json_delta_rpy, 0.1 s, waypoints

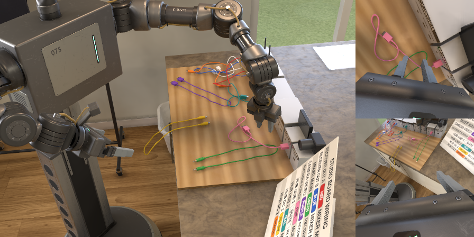R 433 -143 358, 4 75 -66, 100 -6 0, 110. L 593 422 112, 0 25 -97, 100 2 0, 36. Base. Camera 1078 -602 1028, -52 59 -62, 77 63 -6

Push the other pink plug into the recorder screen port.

{"right": {"position": {"x": -0.5, "y": -0.3, "z": 0.0}, "rotation": {"roll": 0.1, "pitch": 0.1, "yaw": -0.5}}, "left": {"position": {"x": -69.3, "y": 25.0, "z": -4.8}, "rotation": {"roll": -0.6, "pitch": 0.5, "yaw": 52.8}}, "base": {"forward": 0.9, "left": 0.1, "turn_left": 0.0}}
